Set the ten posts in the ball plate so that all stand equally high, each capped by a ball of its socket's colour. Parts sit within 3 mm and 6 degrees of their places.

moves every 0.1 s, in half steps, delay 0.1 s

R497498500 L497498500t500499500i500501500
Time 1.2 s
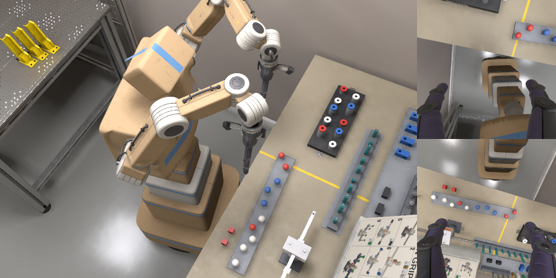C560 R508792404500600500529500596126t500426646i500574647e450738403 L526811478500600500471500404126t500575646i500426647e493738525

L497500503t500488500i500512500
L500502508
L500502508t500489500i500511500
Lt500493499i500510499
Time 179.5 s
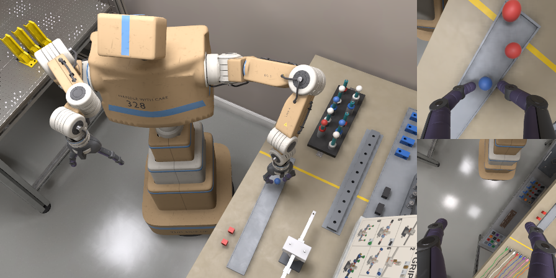C560 R389776391500600500600500499126t500426646i500574647e370720448 L534868410500600501599500513034t500525646i500475646e552759445

Lt500496500i500505500
Lt500496500i500504500
Lt500496500i500505500
Lt500496500i500501500
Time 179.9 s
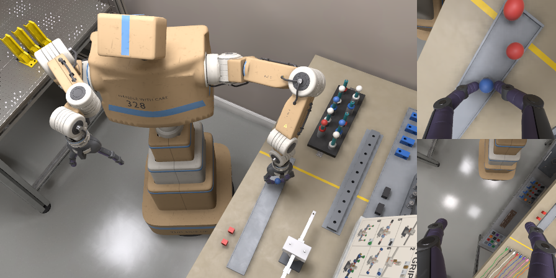C560 R389776391500600500600500499126t500426646i500574647e369720448 L534869410500600500599500513022t500520646i500481647e552759444

L500482503t500494498i500511496
L500462503t500486494i500522490
L504432510t500480491i500532484
L515412519i500529485
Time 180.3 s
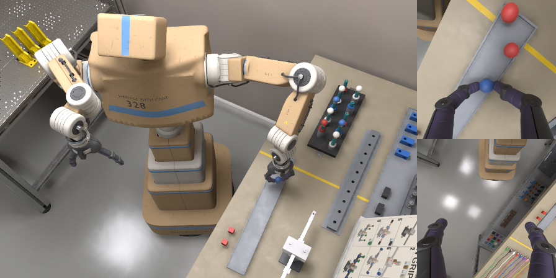C560 R389776391500600500600500499126t500426646i500574647e370720448 L534864410500600500599500513018t500518645i500483646e552757446

L537410537t500480491i500529486
L556422554
L570444569
L577466576
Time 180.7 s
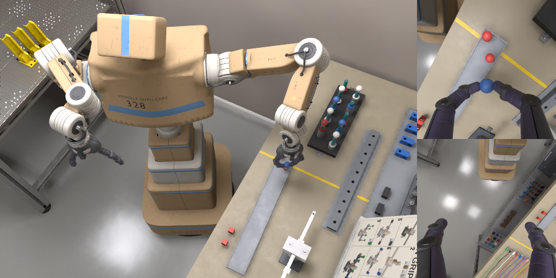C560 R389776391500600500600500499126t500426646i500574647e370720448 L543847419499600499599501513017t500518646i500484645e557752463

L580474579e507498589
L581474583e492476582
L581474583e481466570
L581474580
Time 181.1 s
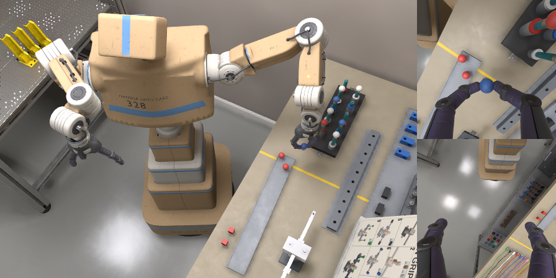C560 R389776391500600500600500499126t500426646i500574647e370720448 L560842435499600499599501513017t500518646i500484645e559752484

L582474582
L581474580
L581474580
L580474579
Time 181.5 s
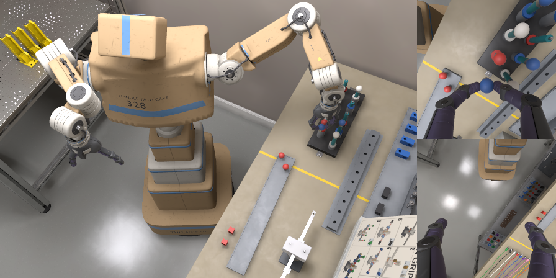C560 R389776391500600500600500499126t500426646i500574647e370721448 L580837454499600500599501513017t500518646i500484645e553745497

L580472579
L580474576
L580474576
L578478577
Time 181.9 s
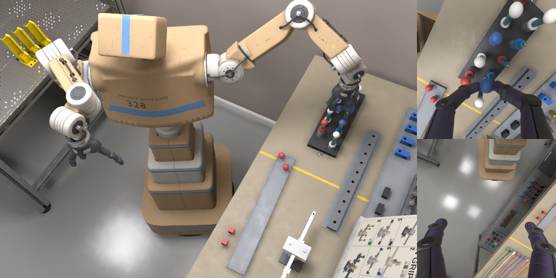C560 R389776391500600500600500499126t500426646i500574647e370721448 L596832468499600500599501513017t500518646i500484645e552743498

L573492572
L567512566
L547538547
L526554528
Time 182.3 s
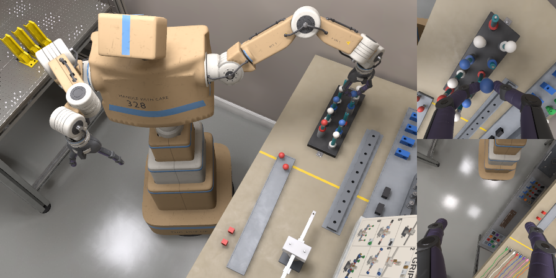C560 R389776391500600500600500499126t500426646i500574647e370721448 L611833482499600500599501513017t500518646i500484645e555747494

L509546513
L500530506
L496512501t500479490i500528487
L497504500
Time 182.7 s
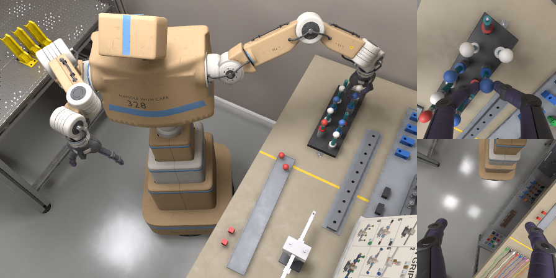C560 R389776391500600500600500499126t500426646i500574647e370721448 L613842485499600500599501513017t500518646i500484645e558753494

hold
hold
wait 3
L497498503499500499500
L494500503499500493500
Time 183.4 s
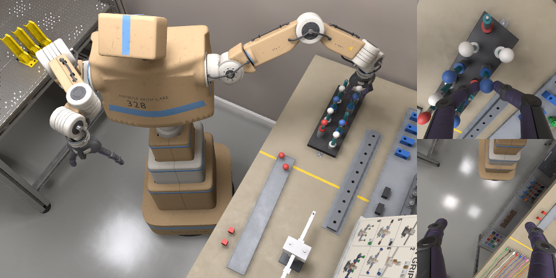C560 R389776391500600500600500499126t500426646i500574647e370721448 L613842485500600500599500513017t500517645i500484646e559754494

L493504501498500489500
L493504501
L496504501500500497500
L499506501
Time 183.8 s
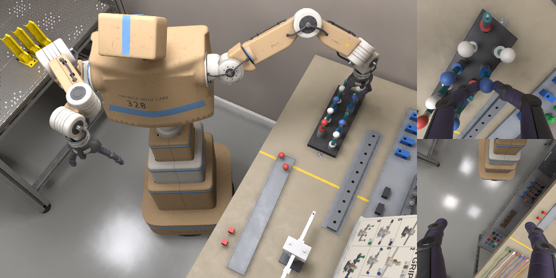C560 R389776391500600500600500499126t500426646i500574647e370721448 L613844485505600499599495513017t500517645i500484646e557753499

L499506501
L499504501
L497504503
hold
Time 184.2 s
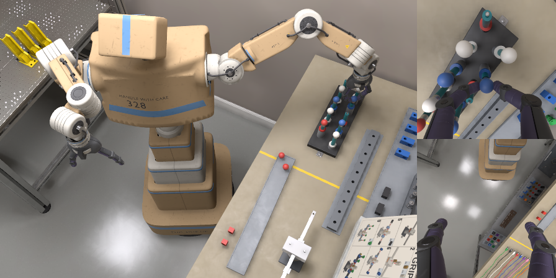C560 R389776391500600500600500499126t500426646i500574647e370721448 L613846484505600500599495513017t500517645i500484646e557754499

hold
hold
L499498501t500489496i500515495
Lt500499500i500501500
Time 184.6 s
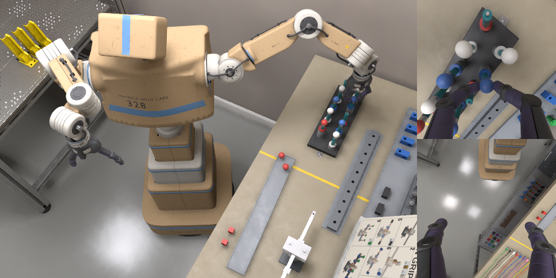C560 R389776391500600500600500499126t500426646i500574647e370721448 L613846484505600500599495513017t500517645i500484646e558754499

L496496501t500502500i500498500
L496492501t500504500i500496500
L497480503t500507500i500494500
L496466501t500507500i500493500
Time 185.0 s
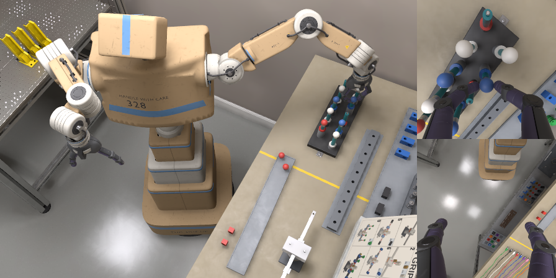C560 R389776391500600500600500499126t500426646i500574647e370721448 L613846484505600500599495513024t500521646i500480646e557754499

L485450492t500504500i500495500
L474442481
L452456463
L431480447500500503500
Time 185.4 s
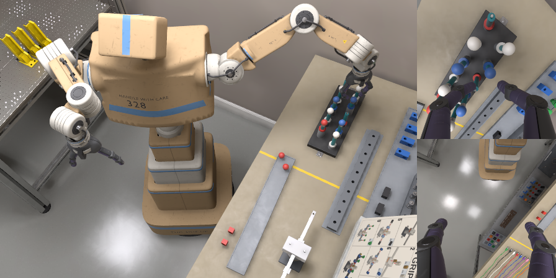C560 R389776391500600500600500499126t500426646i500574647e370721448 L610836481506600500599494513035t500526646i500475646e554748499

L419498437
L416508434
L417514432500500503500
L419514434498500504500
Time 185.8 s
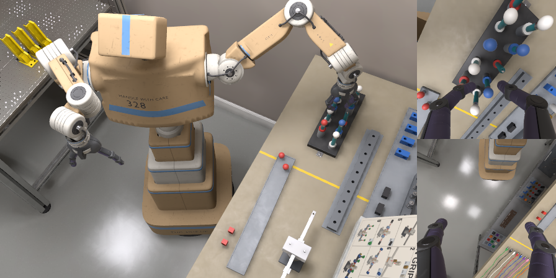C560 R389776391500600500600500499126t500426646i500574647e370721448 L593836467505600500599495513035t500526646i500474646e551744502

L416514434
L416512434498500504500
L414512432
L416514434
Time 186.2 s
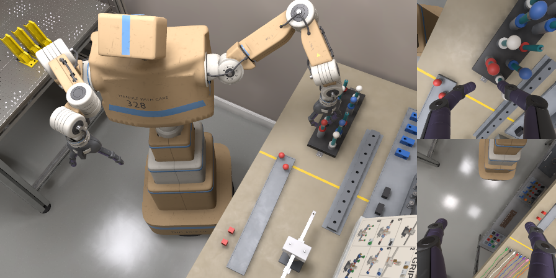C560 R389776391500600500600500499126t500426646i500574647e370721448 L576839453503600500599497513035t500526646i500474646e553746500

L417514435500500503500
L419514434
L417516432498500504500e521524428
L417522435e517526421
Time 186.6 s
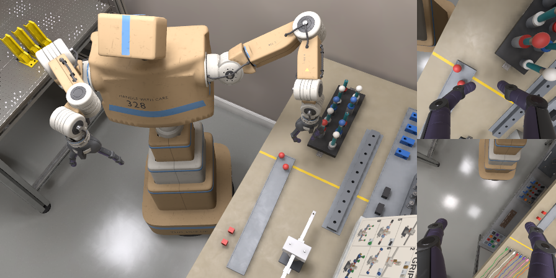C560 R389776391500600500600500499126t500426646i500574647e370721448 L558843438503600500599497513035t500526646i500474646e558751489

L428540444e517542421
L442558456
L461566470498500504500
L481562485
